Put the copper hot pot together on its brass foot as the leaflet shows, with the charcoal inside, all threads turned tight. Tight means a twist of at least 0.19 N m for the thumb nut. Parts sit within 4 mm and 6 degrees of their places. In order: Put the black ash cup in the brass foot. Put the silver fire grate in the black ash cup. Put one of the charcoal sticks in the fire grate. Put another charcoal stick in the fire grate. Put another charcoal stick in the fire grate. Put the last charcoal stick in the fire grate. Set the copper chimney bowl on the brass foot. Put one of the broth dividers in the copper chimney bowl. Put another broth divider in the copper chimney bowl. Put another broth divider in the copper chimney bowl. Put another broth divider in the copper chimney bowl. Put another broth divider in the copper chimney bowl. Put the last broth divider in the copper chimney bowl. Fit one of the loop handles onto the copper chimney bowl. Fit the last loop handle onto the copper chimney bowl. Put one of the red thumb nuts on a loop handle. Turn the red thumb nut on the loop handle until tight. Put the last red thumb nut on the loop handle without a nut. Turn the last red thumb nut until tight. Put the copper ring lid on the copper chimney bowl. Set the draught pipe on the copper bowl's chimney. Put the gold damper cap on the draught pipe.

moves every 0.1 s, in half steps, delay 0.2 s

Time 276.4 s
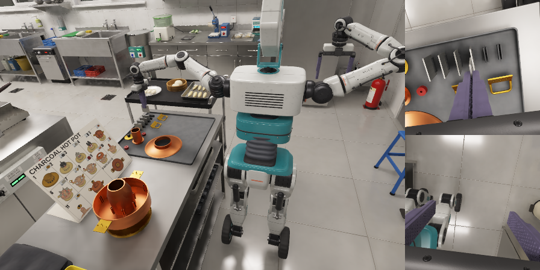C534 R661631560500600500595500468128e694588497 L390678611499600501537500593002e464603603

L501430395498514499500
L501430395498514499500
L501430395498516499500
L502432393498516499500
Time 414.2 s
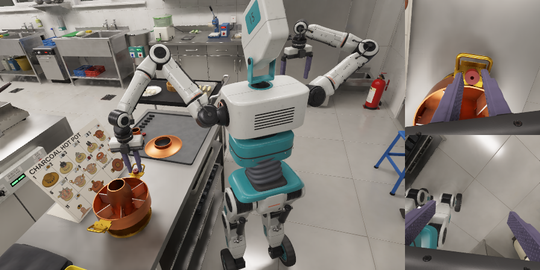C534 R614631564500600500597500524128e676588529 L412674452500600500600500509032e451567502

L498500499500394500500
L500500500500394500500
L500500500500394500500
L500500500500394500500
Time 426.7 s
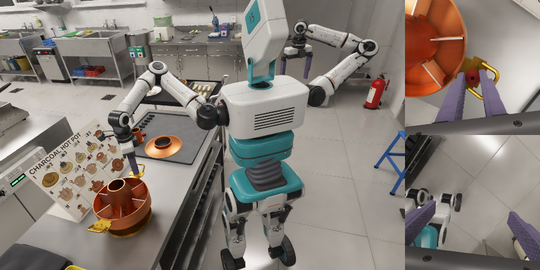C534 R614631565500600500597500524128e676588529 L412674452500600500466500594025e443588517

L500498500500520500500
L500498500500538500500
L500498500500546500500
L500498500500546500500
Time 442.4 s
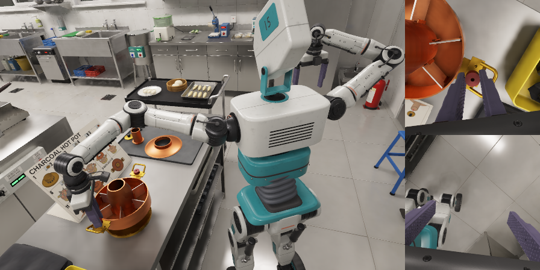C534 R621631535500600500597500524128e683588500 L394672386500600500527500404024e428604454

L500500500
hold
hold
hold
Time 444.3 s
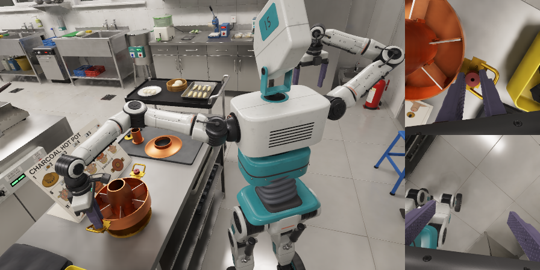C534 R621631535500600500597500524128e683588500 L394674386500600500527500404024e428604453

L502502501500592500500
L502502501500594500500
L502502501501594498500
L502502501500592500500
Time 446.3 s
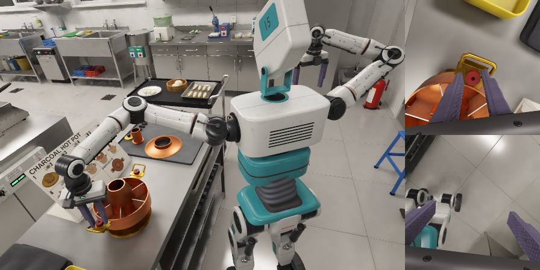C534 R621631535500600500597500524128e683588500 L394674387500600500406500467032e429599452

L500500500500398500500
L500500500501398498500
L500500500501398498500
L500500500500400500500
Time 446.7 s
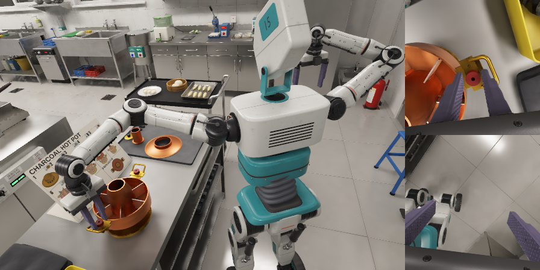C534 R621631535500600500597500524128e683588500 L394674387500600500456500410032e429602453

L500500500500400500500
L500500500500398500500
L500500500500398500500
L500500500500406500500
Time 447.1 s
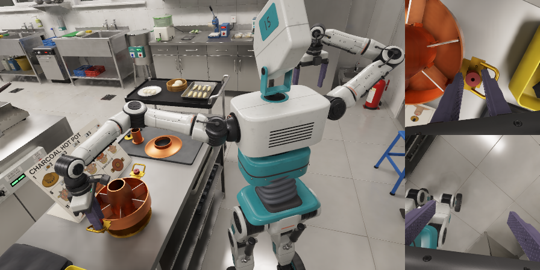C534 R621631535500600500597500524128e683588500 L394674386500600500530500405032e428604453

L500502500500442500500
L500502500500480500500
hold
hold
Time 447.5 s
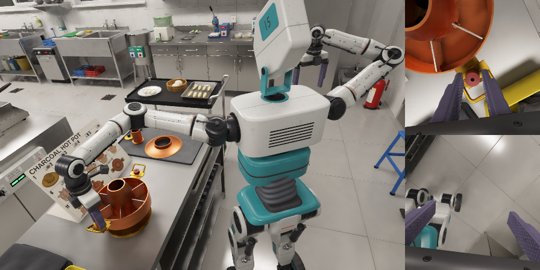C534 R621631535500600500597500524128e683588500 L394674387500600500575500434032e428606454

L498500499
L498500499500500500468
hold
hold
hold
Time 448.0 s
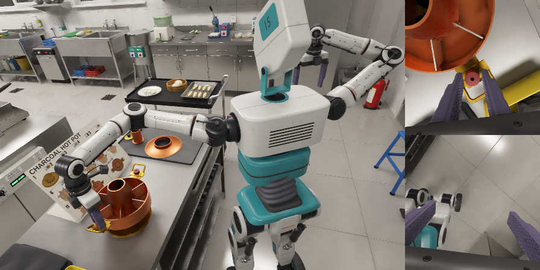C534 R621631535500600500597500524128e683588500 L394674386500600500575500434032e428606453

hold
hold
L500498500500506500500
L500498500500544500500
L500498500502586501500
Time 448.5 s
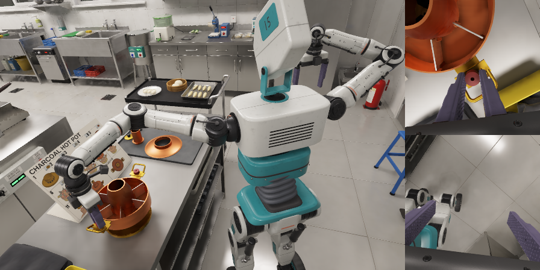C534 R621631535500600500597500524128e683588500 L394674386500600500575500434024e428606453

L500498500502604501500
L500498500500606500500
L500498500500606500500
L500498500500608500500
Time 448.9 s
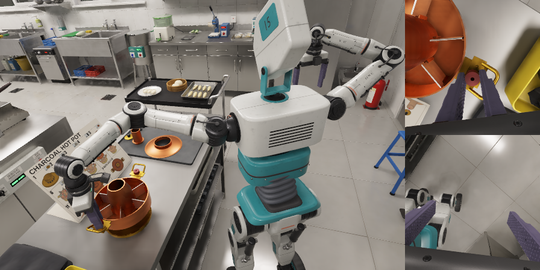C534 R621631535500600500597500524128e683588500 L394675386500600501522500403024e428604453

L500498500500608500500
L500498500502606501500
L500498500500606500500
L500498500500608500500
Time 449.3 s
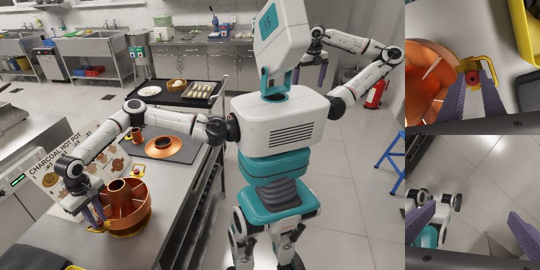C534 R621631535500600500597500524128e683588500 L394675386501600500445501416024e428602453

L500498500500608500500
L500498500500606500500
L500498500500606500500
L500498500500608500500
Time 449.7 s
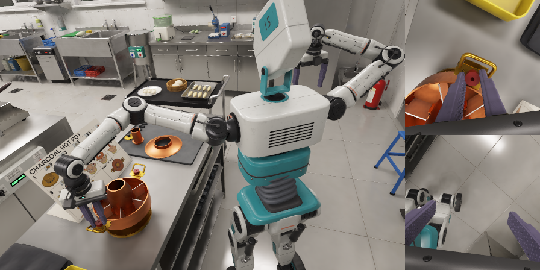C534 R621631535500600500597500524128e683588500 L394675386501600500402501482024e429599452

L500498500500608500500
L500498500500608500500
L500498500500606500500
L498498499500606500500
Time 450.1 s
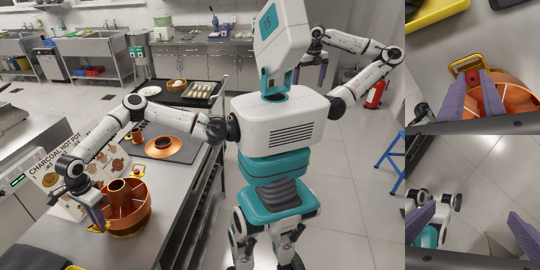C534 R621631535500600500597500524128e683588500 L394675386500600499419501559024e430596452

L498498499500608500500
L500498500500608500500
L500498500500606500500
L500498500500606500500
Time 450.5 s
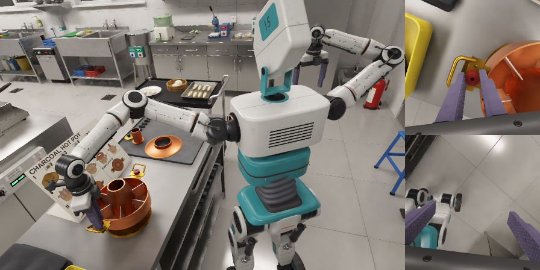C534 R621631535500600500597500524128e683588500 L394675386500600499486501599024e431592450

L500498500500608500500
L500498500500608500500
L500498500500606500500
L500498500500606500500
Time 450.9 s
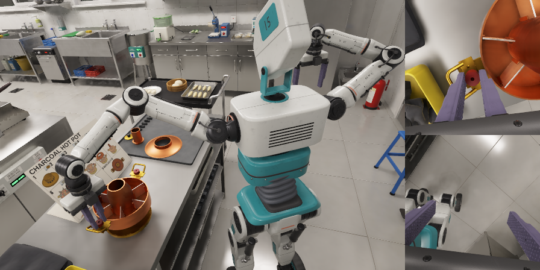C534 R621631535500600500597500524128e683588500 L394675386500600500554500584024e433587448

L500498500500606500500
L500498500500600500510
L500498500500562500508
L500498500500522500500
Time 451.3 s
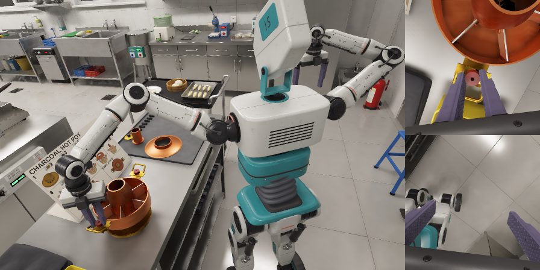C534 R621631535500600500597500524128e683588500 L394675386500600500599500510024e436582444

hold
hold
hold
L502500501500492500500
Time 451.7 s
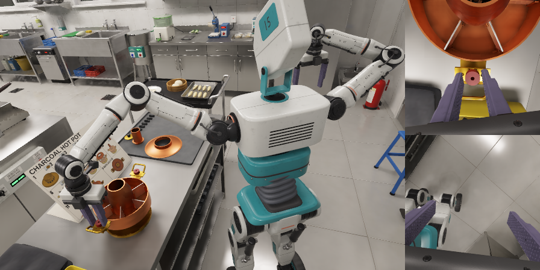C534 R621631535500600500597500524128e683588500 L394674386500600500600500492032e437581442

L502500501500454500500
L500500500500412500500
L500502500500394500500
L500500500500390500500
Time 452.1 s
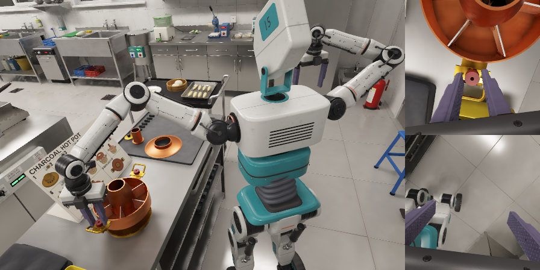C534 R621631535500600500597500524128e683588500 L394674386500600500599500516032e436581443

L501500498500390500500
L500500500500390500500
L500500500500390500500
L500500500500390500500
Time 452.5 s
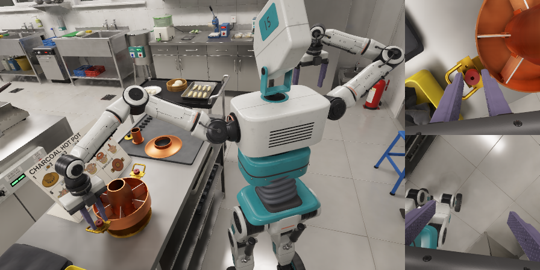C534 R621631535500600500597500524128e683588500 L394674386500600500555500583032e434587447

L500500500500390500500
L500500500500390500500
L500500500500390500500
L500502500500390500500
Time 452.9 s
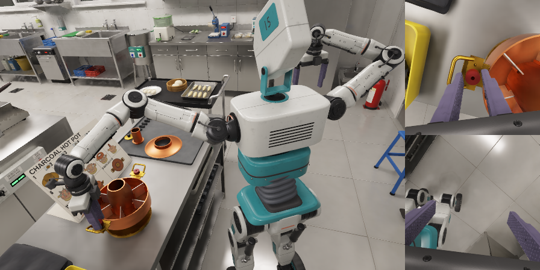C534 R621631535500600500597500524128e683588500 L394674386500600500476500597032e432592450

L500502500500390500500
L499500502500390500500
L500498500500390500500
L500500500500390500500
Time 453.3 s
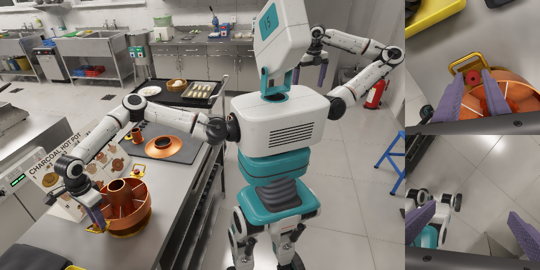C534 R621631535500600500597500524128e683588500 L394674386501600500412500547032e430596451

L500500500500390500500
L500500500500390500500
L500500500500390500500
L500500500500390500500
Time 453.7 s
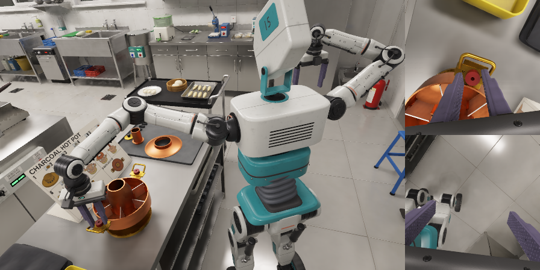C534 R621631535500600500597500524128e683588500 L394674386500600500406500467032e429599452

L500500500500390500500
L500500500501390498500
L500500500500390500500
L500500500500392500500
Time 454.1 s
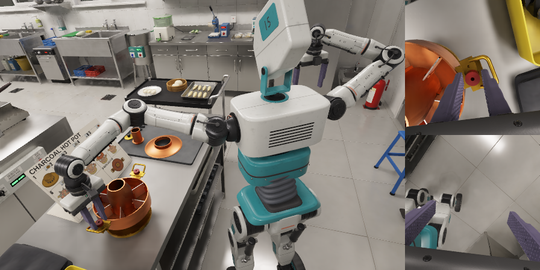C534 R621631535500600500597500524128e683588500 L394674386500600500461500408032e428602453

L500500500500390500500
L500500500500398500500
L500500500500436500500
hold
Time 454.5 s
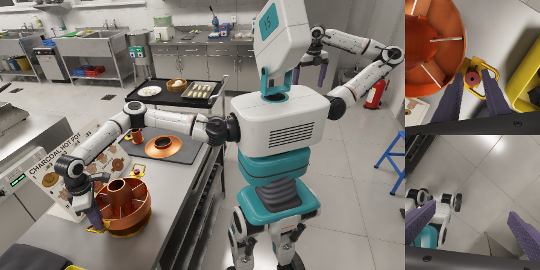C534 R621631535500600500597500524128e683588500 L394674386500600500541500409032e428604453

hold
L500502500502500501500
hold
L500500500
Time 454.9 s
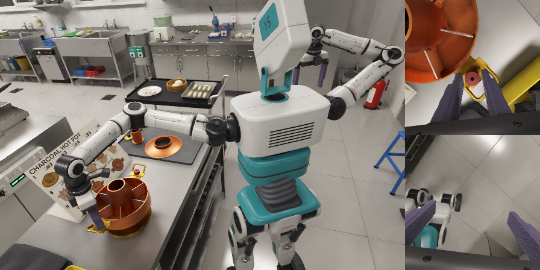C534 R621631535500600500597500524128e683588500 L394674386500600500557500418032e428605453

L500498500500500500468
hold
hold
hold
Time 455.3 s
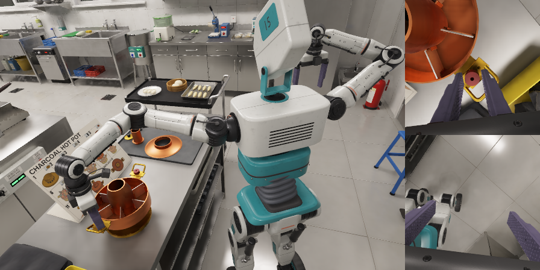C534 R621631535500600500597500524128e683588500 L394674386499600501557501418030e428605453

L500500500500508500500
L500500500500546500500
L500500500500588500500
L500500500500608500500
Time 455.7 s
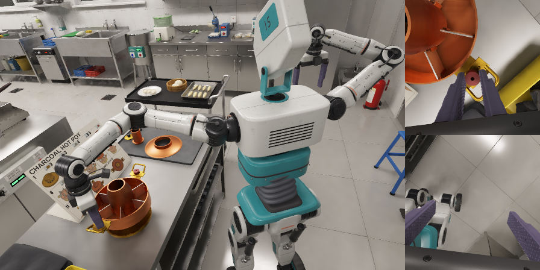C534 R621631535500600500597500524128e683588500 L394674386499600501552501414025e428605453

L500500500500610500500
L500500500500610500500
L500500500500610500500
L500500500500610500500
